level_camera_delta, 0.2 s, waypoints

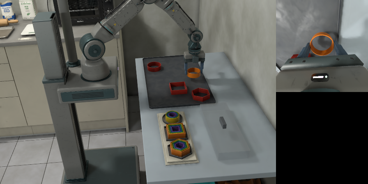R 267 895 1646, 0 100 0, 100 0 5, 77. Base. Camera 949, -3 52 85, 100 6 0

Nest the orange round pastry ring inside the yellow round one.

R492470481500500500495 B500500500
